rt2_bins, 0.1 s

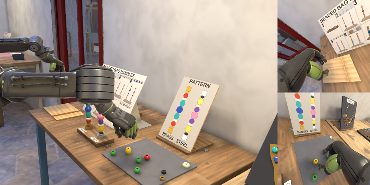R 483 -292 99, 24 18 -95, 58 -82 -1, 24, tips 15 20 125, 15 74 126, 6 43 74, -10 40 66, -21 39 60. L 522 331 207, 1 0 -100, -99 -17 -1, 25, tips 15 -27 125, 23 -67 125, 6 -66 126, -10 -40 66, -21 -39 60. Base. Camera -145 -1018 547, 66 70 -27, 73 -69 2

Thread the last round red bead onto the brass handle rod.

0 133 111 122 127 127 123 192 128 128 128 128 128 128 128 128 128 128 128 128 128 128 128 128 128 128 128 128 128 189 128 128 128 128 128 128 128 128 128 128 128 128 128 128 128 128 128 128
